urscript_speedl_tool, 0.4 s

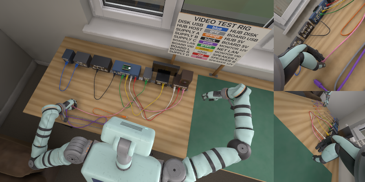R 432 928 321, 2 100 6, -97 0 26, 20, tips 13 23 104, 20 56 105, 6 56 106. L -430 1002 296, 0 100 0, -42 0 -91, 5, tips 12 -29 105, 21 -46 105, 7 -48 106. Base. Camera 1792, -1 93 38, 100 1 0

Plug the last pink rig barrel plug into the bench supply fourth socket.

speedl(in_tool([0.000, 0.001, 0.000, 0.00, 0.00, 0.00]), a=5) # right
rq_move(192) # right
set_thumb([0.000, 0.000, 0.000]) # right
set_index([0.000, 0.000, 0.000]) # right
set_middle([0.000, 0.000, 0.000]) # right
speedl(in_tool([0.045, -0.168, -0.108, 0.00, -0.02, 0.95]), a=5) # left
rq_move(255) # left
set_thumb([0.000, 0.000, 0.000]) # left
set_index([0.000, 0.000, 0.000]) # left
set_middle([0.000, 0.000, 0.000]) # left
set_base([0.000, 0.000, 0.000])
